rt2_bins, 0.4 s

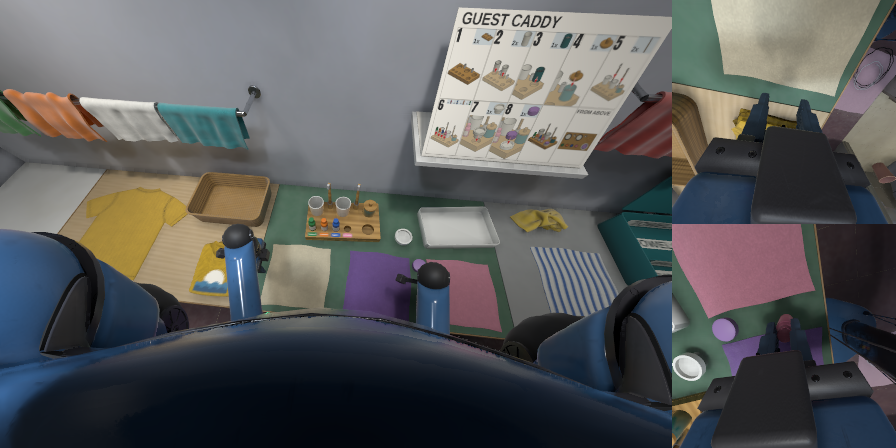R 253 -301 125, -4 -31 -95, -99 10 0, 20. L 328 284 126, 0 0 -100, -100 0 0, 41. Base. Camera 94 5 901, 47 3 -88, 7 -100 0

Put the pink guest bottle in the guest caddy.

0 156 158 132 127 128 187 218 128 128 128 128 128 128 145 128 128 128
